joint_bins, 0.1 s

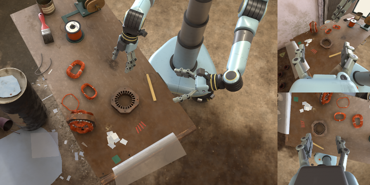R joints 21 1 97 -9 -99 27, 536 -283 278, 31 -16 -94, -50 -87 -1, 72. L joints 40 -8 47 58 -78 92, 597 -43 295, 10 -90 -43, -99 -11 0, 104. Torso joints 586. Camera 1181 -66 1377, -43 -9 -90, -24 97 1

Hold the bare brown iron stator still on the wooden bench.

128 128 128 128 128 128 177 128 128 129 128 128 129 255 121
